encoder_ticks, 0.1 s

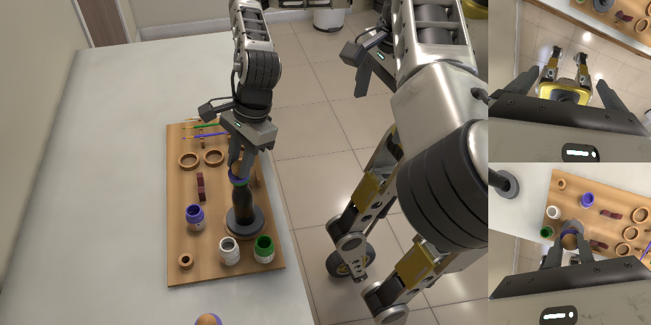R joints 85 33 -91 113 71 -80 -119, 433 -68 217, 26 10 -96, 35 -94 0, 28. L joints 105 17 -71 130 -64 98 -63, 214 28 371, 0 0 -100, 0 -100 0, 110. Torso joints 455. Base. Camera 535 413 763, -16 -66 -74, -96 29 -5
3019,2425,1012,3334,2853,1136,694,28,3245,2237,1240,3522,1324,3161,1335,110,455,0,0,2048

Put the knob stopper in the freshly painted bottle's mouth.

3019,2426,1012,3334,2853,1138,692,46,3245,2237,1240,3522,1323,3161,1335,110,456,0,0,2048
